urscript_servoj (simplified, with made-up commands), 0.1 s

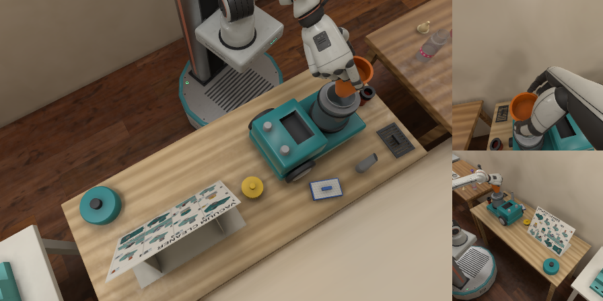R joints 25 -14 105 15 50 5, 609 -106 389, 43 47 -77, 75 -66 1, 61, tips 21 10 177, 21 120 178, 9 64 89, -14 60 80, -31 59 72. Torso joints 320. Base. Camera 715 -697 1133, -26 22 -94, 73 69 -4
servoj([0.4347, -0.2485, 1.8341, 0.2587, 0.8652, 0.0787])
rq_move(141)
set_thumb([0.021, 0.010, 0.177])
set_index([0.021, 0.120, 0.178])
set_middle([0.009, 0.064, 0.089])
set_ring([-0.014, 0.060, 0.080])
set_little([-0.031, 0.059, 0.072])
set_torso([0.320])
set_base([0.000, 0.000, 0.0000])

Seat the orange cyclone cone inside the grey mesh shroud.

servoj([0.4252, -0.2623, 1.9216, 0.3261, 0.8004, 0.0388])
rq_move(169)
set_thumb([0.022, 0.029, 0.176])
set_index([0.023, 0.102, 0.177])
set_middle([0.009, 0.063, 0.089])
set_ring([-0.014, 0.061, 0.079])
set_base([0.000, 0.000, 0.0001])
